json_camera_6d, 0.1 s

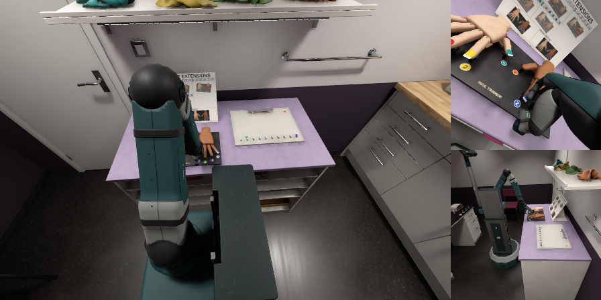R -143 49 902, 0 70 71, 1 -71 70, 15, tips 17 25 106, 18 66 104, 7 43 74. Base. Head -94 52. Camera 782, 0 -62 -78
{"arm": {"position": [-0.143, 0.049, 0.902], "rotation": [-1.000, -0.010, 0.005, 0.011, -0.712, 0.702], "gripper": 0.015, "thumb": [0.017, 0.025, 0.106], "index": [0.018, 0.066, 0.104], "middle": [0.007, 0.043, 0.074]}, "base": [0.000, 0.000, 0.000], "head": [-1.637, 0.901]}

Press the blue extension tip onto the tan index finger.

{"arm": {"position": [-0.144, 0.055, 0.904], "rotation": [-1.000, -0.006, 0.006, 0.009, -0.689, 0.724], "gripper": 0.017, "thumb": [0.017, 0.025, 0.106], "index": [0.017, 0.071, 0.110], "middle": [0.007, 0.043, 0.074]}, "base": [0.000, 0.000, 0.000], "head": [-1.636, 0.901]}
